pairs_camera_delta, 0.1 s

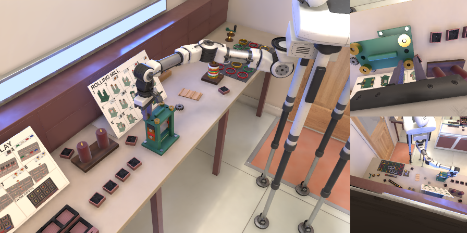R -124 -7 1382, 0 76 66, -51 56 -65, 24. Base. Camera 1110, 0 -75 -66

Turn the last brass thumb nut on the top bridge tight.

position x=+0 y=-1 z=+1 rotation rx=+0.5 ry=+23.6 rz=+20.1 grip=-5 | base forward=+0 left=+0 turn_left=+0.0
